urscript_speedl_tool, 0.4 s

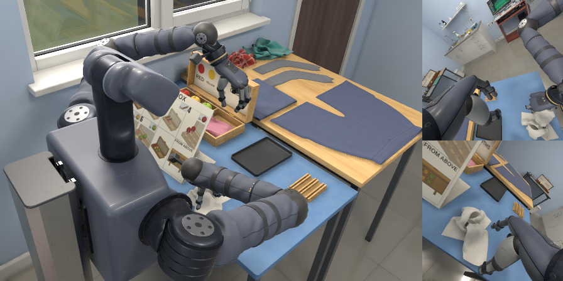R 63 977 981, 0 100 0, 68 0 73, 90, tips 14 -6 124, 24 98 127, 6 100 126, -10 41 66, -21 39 59. L 106 657 1059, 0 100 0, -92 0 39, 28, tips 15 -25 124, 24 -68 126, 7 -68 126, -10 -40 66, -21 -39 60. Base. Camera 1061, 4 60 80, 100 -7 0

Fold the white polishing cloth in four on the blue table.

speedl(in_tool([-0.010, -0.006, 0.018, 0.00, 0.00, -0.06]), a=5) # right
rq_move(108) # right
set_thumb([0.001, 0.034, 0.000]) # right
set_index([-0.001, -0.025, 0.000]) # right
set_middle([0.000, -0.035, 0.000]) # right
set_ring([0.000, 0.000, 0.000]) # right
set_little([0.000, 0.000, 0.000]) # right
speedl(in_tool([0.000, 0.000, 0.000, 0.00, 0.00, 0.00]), a=5) # left
rq_move(181) # left
set_thumb([0.000, 0.000, 0.000]) # left
set_index([0.000, 0.000, 0.000]) # left
set_middle([0.000, 0.000, 0.000]) # left
set_ring([0.000, 0.000, 0.000]) # left
set_little([0.000, 0.000, 0.000]) # left
set_base([0.000, 0.000, 0.000])
